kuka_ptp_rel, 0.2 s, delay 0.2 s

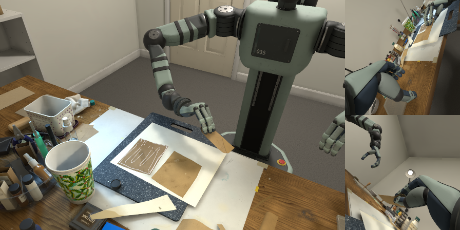R joints 78 51 63 99 -44 -18 -100, 533 -63 848, 43 79 -43, 20 38 90, 0, tips 12 31 105, 18 39 104, 3 40 105, -11 38 102. L joints 90 71 111 121 65 6 -70, 488 232 892, 15 -8 -99, -85 50 -17, 52, tips 13 -7 105, 17 -72 105, 3 -72 105, -11 -72 102. Torso joints 585. Camera 1060 101 1307, -69 -39 -60, -49 87 1

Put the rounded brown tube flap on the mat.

R: PTP_REL {A1 1.32, A2 -0.41, A3 -1.73, A4 -4.73, A5 2.17, A6 -5.44, A7 2.14}
L: PTP_REL {A1 0.02, A2 0.04, A3 0.02, A4 0.09, A5 0.02, A6 0.01, A7 0.06}
L: GRIP(51.5)
